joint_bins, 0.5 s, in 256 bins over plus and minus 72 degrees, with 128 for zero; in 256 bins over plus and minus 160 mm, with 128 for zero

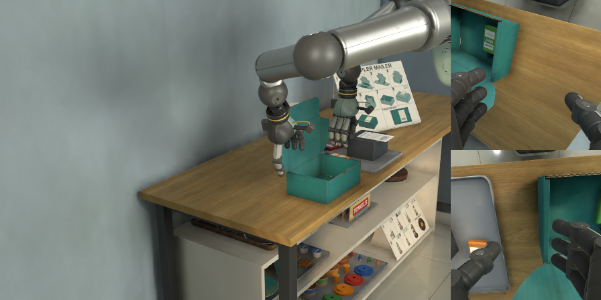R joints 88 23 -112 102 -68 -7 78, 474 -88 881, 2 0 -100, -1 100 0, 59, tips 0 -39 145, 23 38 146, 0 38 146, -23 37 146. L joints 71 71 -87 111 -59 5 48, 466 277 927, 8 -41 -91, -17 89 -42, 92, tips 0 56 145, 23 -54 147, 0 -54 147, -23 -55 147. Torso joints 808. Base. Camera -379 1564 1473, 61 -73 -32, -78 -63 -4

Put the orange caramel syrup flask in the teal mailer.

130 149 126 119 131 134 107 121 128 128 128 128 128 128 128 128 128 128 128 128 128 128 128 127 128 128 128 186 128 128 128 128 128 128 128 128 128 128 128 128 128 128 128 128
